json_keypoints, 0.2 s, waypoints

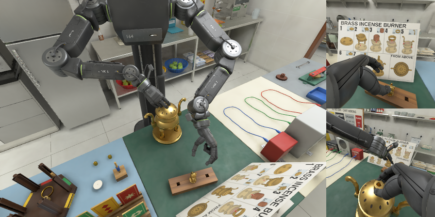R 401 93 223, -21 49 -85, 89 45 4, 19, tips 12 26 104, 18 57 107, 2 57 107, -8 34 56, -18 32 50. L 650 210 151, 51 -43 -74, -64 -77 0, 46, tips 13 -10 105, 19 -69 106, 5 -68 105, -8 -33 56, -17 -33 50. Base. Camera 942 69 705, -72 1 -69, 5 100 -4
{"right": {"points": [425.9, 34.3, 324.0, 383.8, 84.7, 221.7, 418.4, 102.1, 223.3], "thumb": [11.6, 25.8, 104.1], "index": [17.9, 57.5, 106.6], "middle": [2.5, 56.9, 107.3], "ring": [-8.4, 33.6, 55.8], "little": [-18.0, 32.4, 50.0]}, "left": {"points": [588.3, 261.4, 239.7, 628.9, 184.5, 150.7, 670.9, 234.8, 150.5], "thumb": [12.8, -10.3, 104.7], "index": [19.5, -68.6, 105.6], "middle": [5.0, -68.3, 105.1], "ring": [-8.2, -33.4, 55.7], "little": [-17.4, -32.5, 50.1]}, "base": [0.0, 0.0, 0.000]}

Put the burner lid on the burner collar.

{"right": {"points": [425.9, 34.2, 323.3, 389.4, 87.6, 221.4, 412.5, 99.1, 222.5], "middle": [2.4, 57.0, 107.3], "ring": [-8.4, 33.6, 54.9], "little": [-17.8, 32.3, 49.9]}, "left": {"points": [595.2, 250.5, 209.7, 638.8, 175.6, 120.4, 678.8, 227.7, 120.4], "thumb": [12.9, -10.6, 104.7], "index": [19.5, -68.9, 105.6], "middle": [5.0, -67.7, 105.1], "ring": [-8.3, -33.3, 55.7], "little": [-18.0, -32.5, 50.2]}}
